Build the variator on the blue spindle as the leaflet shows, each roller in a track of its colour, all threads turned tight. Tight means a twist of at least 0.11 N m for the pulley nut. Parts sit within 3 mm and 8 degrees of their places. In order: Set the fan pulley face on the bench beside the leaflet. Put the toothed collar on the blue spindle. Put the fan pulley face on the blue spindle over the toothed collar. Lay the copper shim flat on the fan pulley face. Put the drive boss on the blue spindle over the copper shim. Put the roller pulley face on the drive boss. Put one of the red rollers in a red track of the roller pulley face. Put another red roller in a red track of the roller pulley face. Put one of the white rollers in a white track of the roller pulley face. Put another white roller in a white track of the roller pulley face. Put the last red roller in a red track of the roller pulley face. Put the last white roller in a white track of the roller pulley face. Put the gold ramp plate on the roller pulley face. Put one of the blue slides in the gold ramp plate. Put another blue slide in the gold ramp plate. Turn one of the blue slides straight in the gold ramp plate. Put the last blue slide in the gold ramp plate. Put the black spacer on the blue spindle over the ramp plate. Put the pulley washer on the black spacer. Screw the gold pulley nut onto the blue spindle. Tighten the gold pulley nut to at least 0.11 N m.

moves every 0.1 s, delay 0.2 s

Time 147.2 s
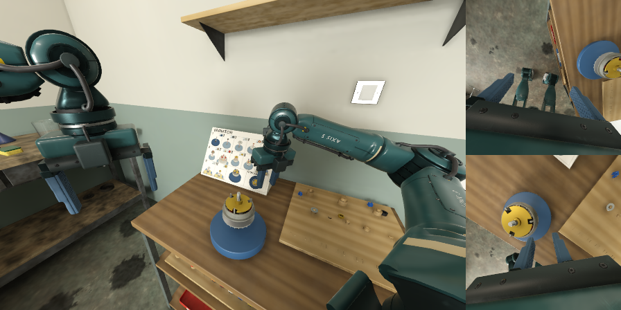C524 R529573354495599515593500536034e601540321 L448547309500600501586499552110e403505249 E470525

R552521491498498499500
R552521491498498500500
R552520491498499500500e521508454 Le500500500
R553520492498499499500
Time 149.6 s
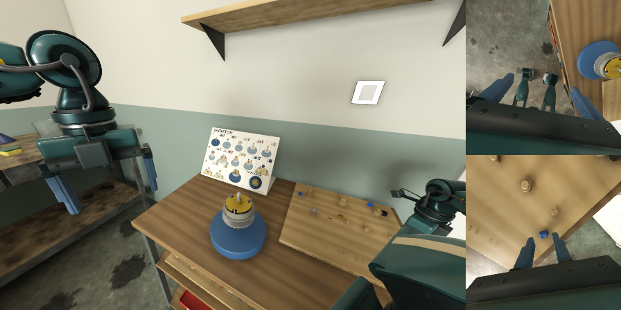C524 R640617337499600500589500546034e627549264 L448547309500600501586499552110e403505249 E470525

R501506500499501499500
R501512500499502499500
R501514500
R500512500
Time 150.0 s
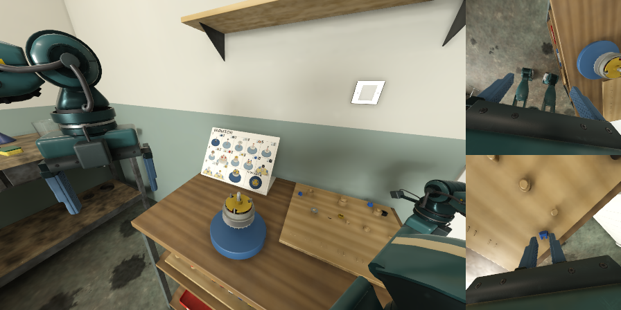C524 R640618337500600500589500545022e627549264 L448547309500600501586499552110e403505249 E470525

R500507500
hold
hold
hold
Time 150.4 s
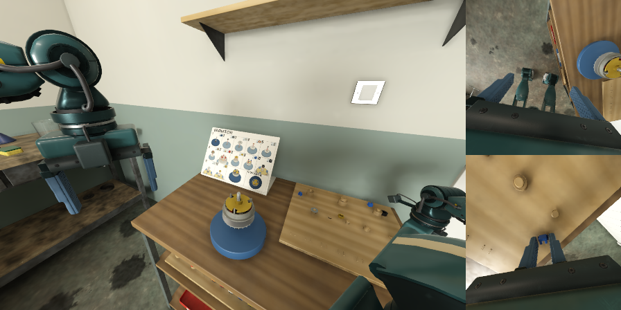C524 R640622337500600500590500544022e627550265 L448547309500600501586499552110e403505249 E470525

R500500500500500500485
hold
hold
hold
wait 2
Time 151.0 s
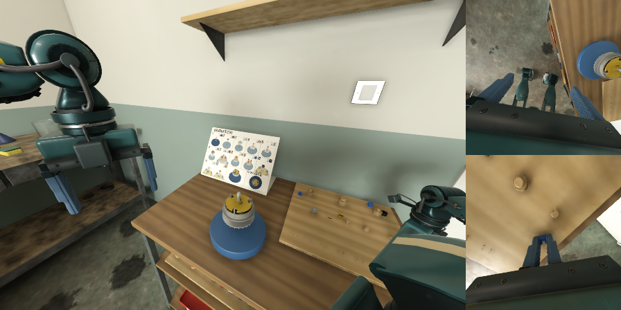C524 R640622337500600500590500544013e627550265 L448547309500600501586499552110e403505249 E470525

R497495500500501500500
R491485500500502500500
R478479501500504500500e500498493
R461480503500506501500e500499494
R449483505499508501500e500499499
R445485504499509501500
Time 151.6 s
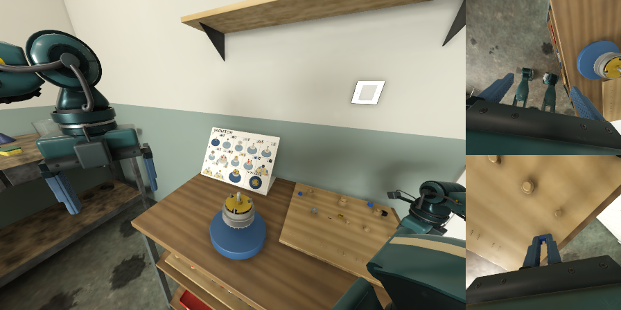C524 R636618337500600500591500542013e627549263 L448547309500600501586499552110e403505249 E470525

R446485504499509501500
R446485503499508501500
R445484504499508501500e500500515
R445485504499509500500e499503521
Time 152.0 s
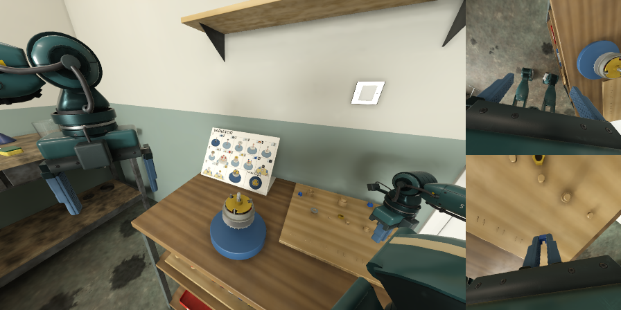C524 R615611339500600500595500530013e627548264 L448548309500600501586499552110e403505250 E470525

R446485504499509500500
R446484504500509501500
R446485504499509501500
R446485504499509500500
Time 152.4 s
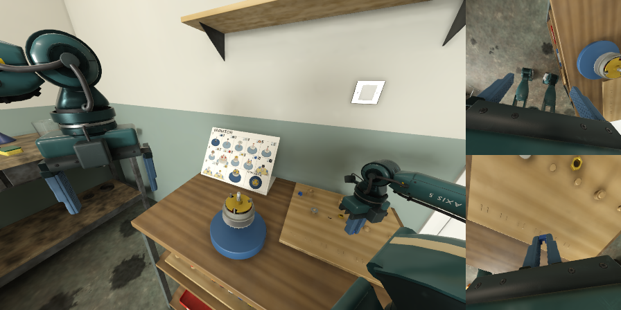C524 R592604340501600500598499519013e626547273 L448547309500600501586499552110e403505249 E470525

R446485504499509500500
R446484504500509500500
R447485504500509501500
R447485504499509501500
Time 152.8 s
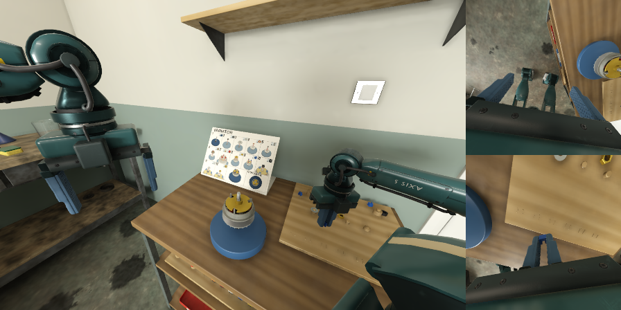C524 R570598341501600500600499506013e623546288 L448547309500600501586499552110e403505249 E470525

R447485504499509500500
R446484504499509500500
R446485505500509500500e464492544
R446485505500509500500e460489542
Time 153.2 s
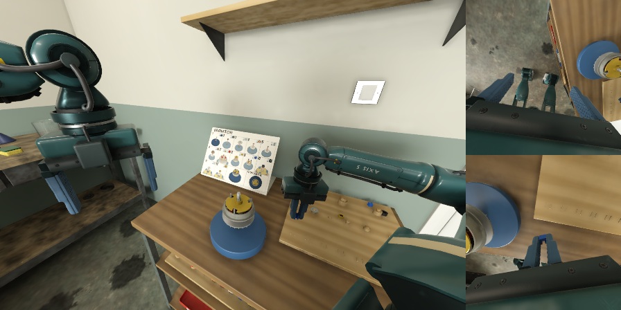C524 R547592343500600500600500493013e613544307 L448547309500600501586499552110e403505249 E470525

R447485505500509500500e458487538
R447484505500509500500
R447484505500509500500
R448485504500509500500
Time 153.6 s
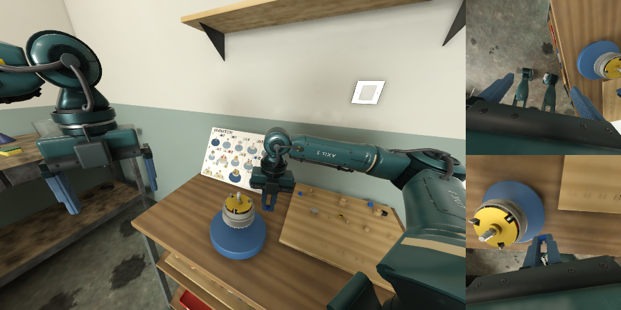C524 R525586344500600500598500481013e597540324 L448547309500600501586499552110e403505249 E470525

R458493503500507500500
R476506502500504501500
R491512501
hold
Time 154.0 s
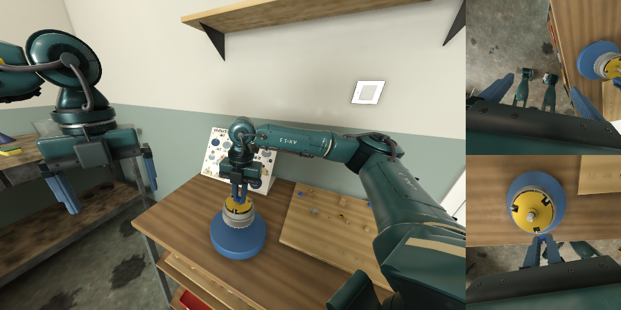C524 R504580345501600500595499469013e578536335 L448547309500600501586499552110e403505249 E470525

R500502500
hold
hold
hold
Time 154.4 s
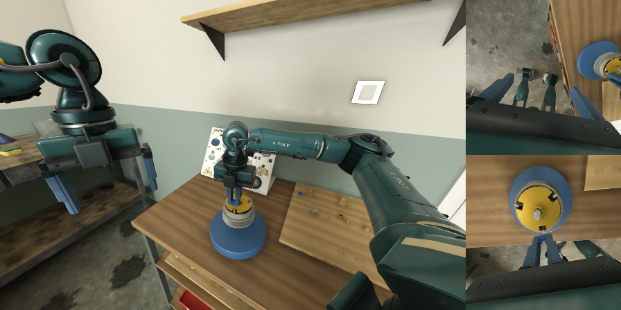C524 R501583345500600500595500468013e576537335 L448547309500600501586499552110e403505249 E470525

R502505505501501499500
R503509509
R503511508500501500500
R501508503
R500507500
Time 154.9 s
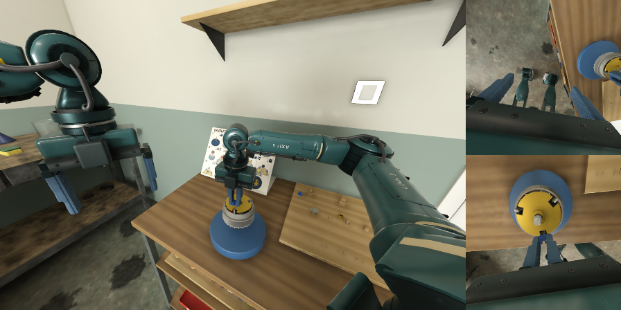C524 R502586348501600500594500467013e576538335 L448547309500600501586499552110e403505249 E470525

R500506499
R500505499
R500503499
R499503499
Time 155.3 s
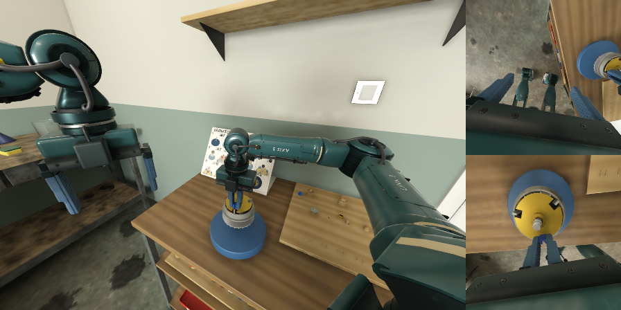C524 R502589348500600500594500467013e577539335 L448547309500600501586499552110e403505249 E470525

hold
R499502500500502500500
R499501500500503500500
R501501500500499500500
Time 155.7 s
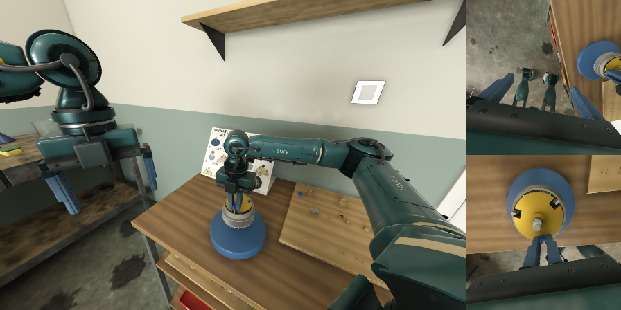C524 R502590348500600500594500466013e577540335 L448547309500600501586499552110e403505249 E470525

R502501500500495500500
R501502500500497500500
R500503500500501500500
hold
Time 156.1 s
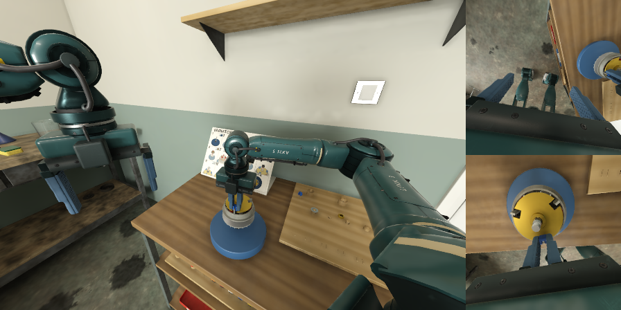C524 R502590348500600500595500468013e577540335 L448547309500600501586499552110e403505249 E470525

R500502500500501500500
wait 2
R499501499
R499500499
R499500499499502500500
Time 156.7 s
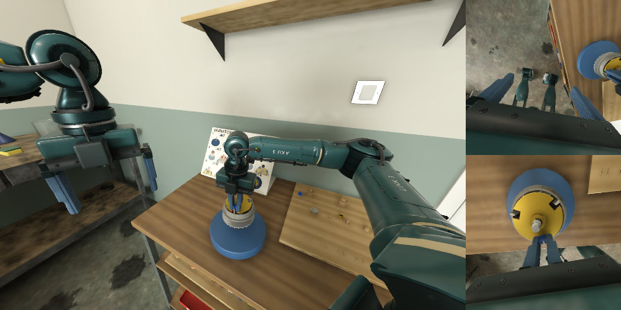C524 R502590348500600501594500467013e577540335 L448547309500600501586499552110e403505249 E470525

R499500500500505500500
R498500501500506500500
R498500501500505500500
R498500501500505500500
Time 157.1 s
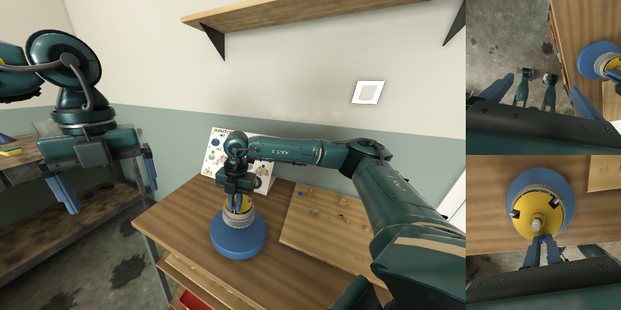C524 R502590347500600500593500464013e577540335 L448547309500600501586499552110e403505249 E470525

R498500501500505500500
R499501501
R500502500
R500502500
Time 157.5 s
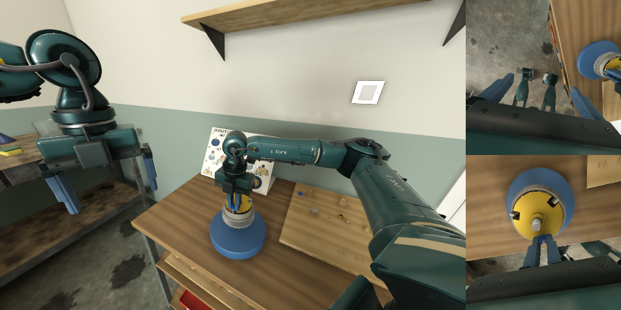C524 R501590348500600500590500457013e576540336 L448547309500600501586499552110e403505249 E470525

hold
hold
R500502500500500500510
R500502500500500500506
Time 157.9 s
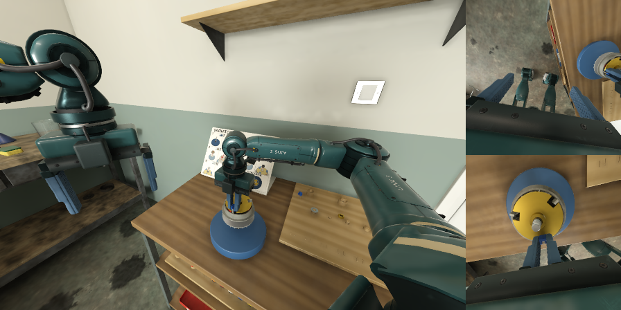C524 R501590348500600501590500456013e576540336 L448547309500600501586499552110e403505249 E470525

hold
hold
R500493500
R500481500
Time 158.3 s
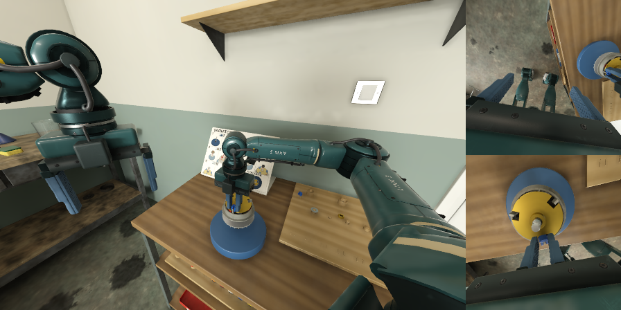C524 R501591348500600501590500456019e576540336 L448547309500600501586499552110e403505249 E470525

R505469504500496500500e502487498
R513461509500488500500e508483495
R524468517500478500500e516489492
R534487524501469501500
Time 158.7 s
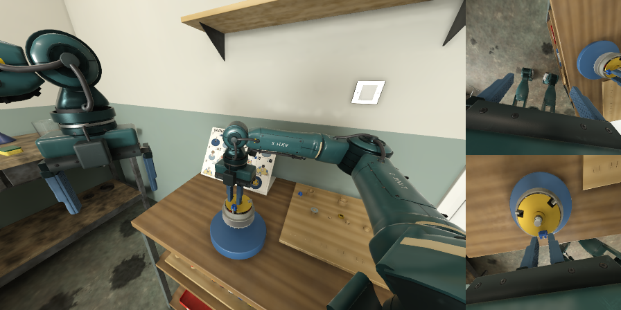C524 R503582349501600500591500460019e576538336 L448547309500600501586499552110e403505249 E470525

R541506529501464501500
R542517529501462500500
R541521529501462500500
R540523529501462500500
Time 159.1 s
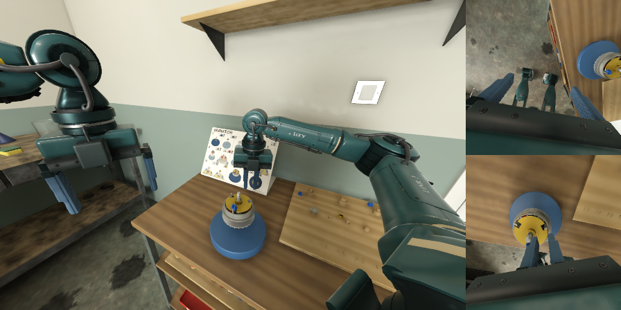C524 R517578359500600500600500503019e585537332 L448547309500600501586499552110e403505249 E470525

R541523529501462500500
R540523528502462500500
R540523528502462500500
R540523529502463500500
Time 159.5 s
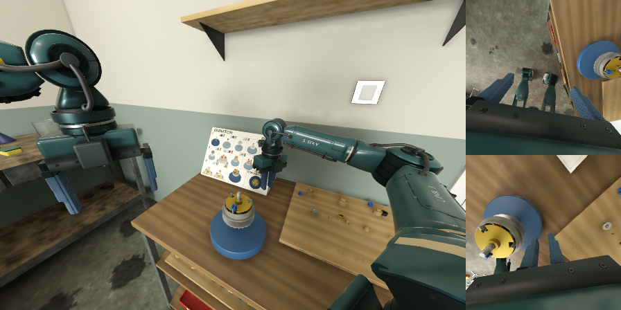C524 R533587371500600500585500553019e593541327 L448547309500600501586499552110e403505249 E470525

R541522529502463500500
R541522529502462499500
R541522528501462499500
R540523529501462499500e497502504
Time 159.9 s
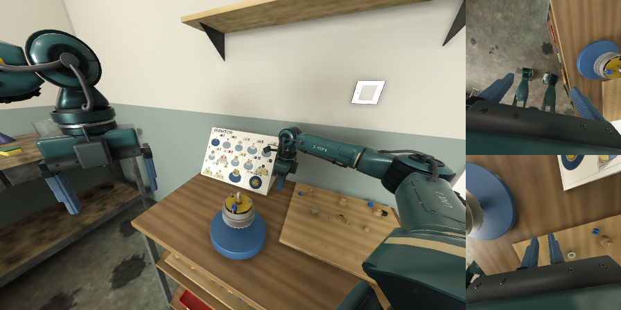C524 R550597383499600500546500589019e597544324 L448547309500600501586499552110e403505249 E470525

R540523529502463500500
R541522529502463500500
R540521528501463499500
R538520527502464499500
